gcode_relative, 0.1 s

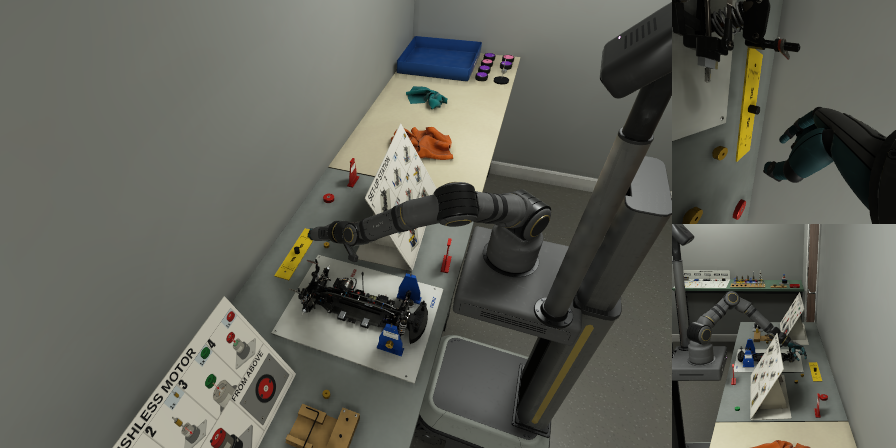R 618 69 100, 34 -69 -64, 91 40 6, 20, tips 12 16 104, 12 62 105, 6 37 62. Base. Camera 133 944 1066, 32 -66 -68, -92 -39 -6

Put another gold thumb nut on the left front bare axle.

G91 G1 X-0.1 Y-6.1 Z-7.5 A-0.2 B0.1 C0.6 S20.7
